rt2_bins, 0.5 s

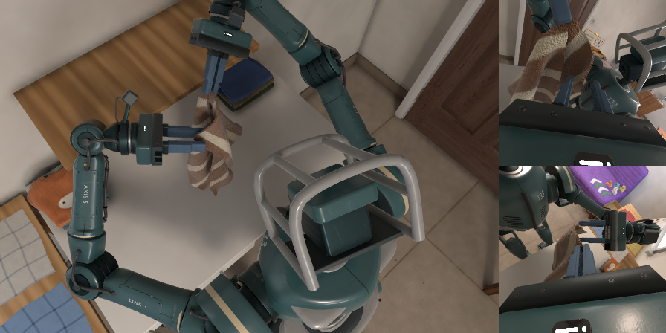R 393 -26 1300, -41 68 -61, 44 73 53, 4. L 348 47 1239, -58 -79 -20, -80 50 35, 34. Base. Camera 2 221 1891, 32 -29 -90, -66 -75 1

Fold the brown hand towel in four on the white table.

0 128 128 128 128 128 128 255 126 127 128 128 128 128 176 128 128 128
